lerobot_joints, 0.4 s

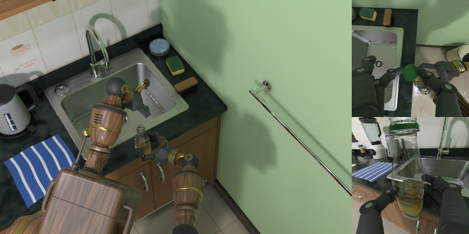R joints 38 -11 46 71 -62 0, 721 98 263, 33 92 -20, 94 -34 0, 50, tips 0 -34 144, 23 33 146, 0 35 146, -23 34 146. L joints 60 -8 62 10 -98 54, 784 96 427, 36 -27 -89, -70 -71 -7, 30, tips 0 26 144, 23 -80 145, 0 -22 146, -23 -88 141. Torso joints 771. Camera -313 -319 1884, 59 15 -79, 22 -98 -3
{"right_j1.pos": 37.7, "right_j2.pos": -11.2, "right_j3.pos": 46.2, "right_j4.pos": 70.9, "right_j5.pos": -62.0, "right_j6.pos": 0.0, "right_grip.pos": 40, "right_thumb_x.pos": 0.0, "right_thumb_y.pos": -33.6, "right_thumb_z.pos": 144.1, "right_index_x.pos": 23.0, "right_index_y.pos": 32.8, "right_index_z.pos": 146.4, "right_middle_x.pos": 0.0, "right_middle_y.pos": 34.6, "right_middle_z.pos": 146.5, "right_ring_x.pos": -23.0, "right_ring_y.pos": 33.8, "right_ring_z.pos": 146.3, "left_j1.pos": 59.9, "left_j2.pos": -8.0, "left_j3.pos": 61.5, "left_j4.pos": 9.6, "left_j5.pos": -98.1, "left_j6.pos": 53.9, "left_grip.pos": 24, "left_thumb_x.pos": 0.0, "left_thumb_y.pos": 25.9, "left_thumb_z.pos": 144.5, "left_index_x.pos": 23.0, "left_index_y.pos": -79.7, "left_index_z.pos": 144.7, "left_middle_x.pos": 0.0, "left_middle_y.pos": -21.7, "left_middle_z.pos": 146.5, "left_ring_x.pos": -23.0, "left_ring_y.pos": -87.5, "left_ring_z.pos": 141.0, "t1.pos": 771.0}

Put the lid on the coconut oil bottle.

{"right_j1.pos": 47.3, "right_j2.pos": -13.2, "right_j3.pos": 28.4, "right_j4.pos": 75.3, "right_j5.pos": -56.7, "right_j6.pos": -8.5, "right_grip.pos": 28, "right_thumb_x.pos": 0.0, "right_thumb_y.pos": -7.2, "right_thumb_z.pos": 136.9, "right_index_x.pos": 23.0, "right_index_y.pos": 16.8, "right_index_z.pos": 143.1, "right_middle_x.pos": 0.0, "right_middle_y.pos": 17.5, "right_middle_z.pos": 143.1, "right_ring_x.pos": -23.0, "right_ring_y.pos": 16.9, "right_ring_z.pos": 142.3, "left_j1.pos": 59.8, "left_j2.pos": -8.0, "left_j3.pos": 61.7, "left_j4.pos": 9.7, "left_j5.pos": -98.2, "left_j6.pos": 53.5, "left_grip.pos": 11, "left_thumb_x.pos": 0.0, "left_thumb_y.pos": 12.0, "left_thumb_z.pos": 140.5, "left_index_x.pos": 23.0, "left_index_y.pos": -80.4, "left_index_z.pos": 144.4, "left_middle_x.pos": 0.0, "left_middle_y.pos": -1.5, "left_middle_z.pos": 139.3, "left_ring_x.pos": -23.0, "left_ring_y.pos": -88.6, "left_ring_z.pos": 140.6, "t1.pos": 771.0}
